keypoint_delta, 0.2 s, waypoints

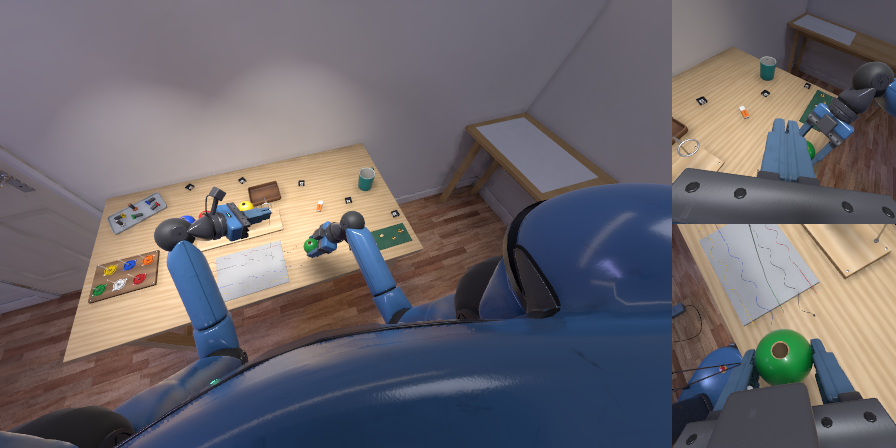R -87 752 368, -61 79 4, 6 -1 100, 59. L -208 541 370, 66 47 58, 66 0 -75, 2. Base. Camera 1704, 0 85 53, 100 0 0

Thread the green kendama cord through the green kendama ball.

R500500500500500510499500490 L500488500497499504503499497 B500500500
